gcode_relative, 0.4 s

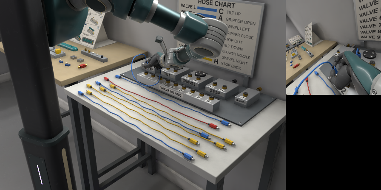R 498 -84 88, -8 83 -55, 99 13 5, 1, tips 18 35 106, 19 58 108, 6 45 62, -10 43 56, -22 42 50. Base. Camera -656 -643 600, 79 39 -46, 43 -90 -2

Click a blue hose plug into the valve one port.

G91 G1 X-0.4 Y0.3 Z-1.2 A0.0 B0.0 C0.0 S0.0
